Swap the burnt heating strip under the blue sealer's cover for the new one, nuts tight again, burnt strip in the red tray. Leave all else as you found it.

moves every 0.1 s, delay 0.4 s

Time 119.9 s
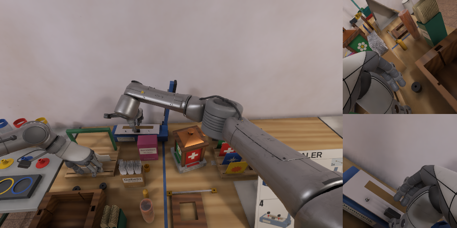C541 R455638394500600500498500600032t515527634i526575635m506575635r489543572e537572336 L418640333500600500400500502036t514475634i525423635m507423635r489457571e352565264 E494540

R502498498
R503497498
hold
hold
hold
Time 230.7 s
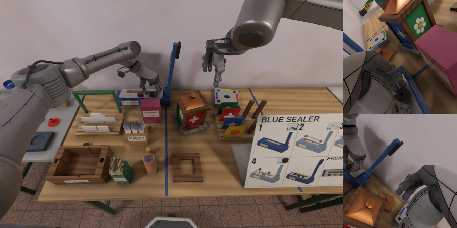C551 R534580364499600500485500599064t512511634i526591635m507591636r489543571e621528312 L473639405498600500401498489031t515473634i525426636m506426636r489456571e405565330 E502550

L502500498501455499500
L501499498502453500500
L501498499502451500500
L502499499501451500500
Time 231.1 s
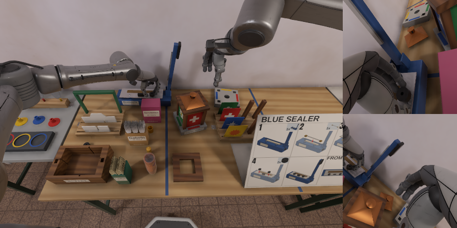C551 R534580364500600500485500599064t512511634i526591635m507591636r489543571e621528312 L473639405499600499425498433031t515473634i525425636m506426636r489456571e396567325 E502550

L501500499501451500500e535522507
L501499499501451501500
L501499499501452501500i500503500m500502500
L501499499500461501500t501496501i500506500m500506500e541509509
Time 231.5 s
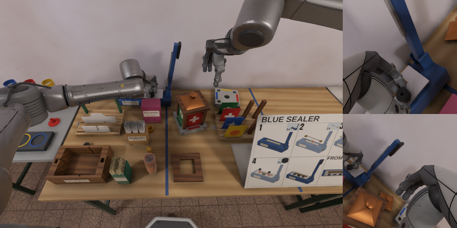C551 R534580364500600500485500599064t512511634i526591635m507591636r489543571e622528312 L474639405500600499485499401031t515473634i525426636m506426636r489456571e402580324 E502550

L500499499500476501500t501493501i500509500m500509500
L499499499500504501500t502490500i500504499m500506499
L499499498500531501500t500498499i500503499m500501499
L499499498500545500500t501492497i499506498m500504498r500500499e460487492
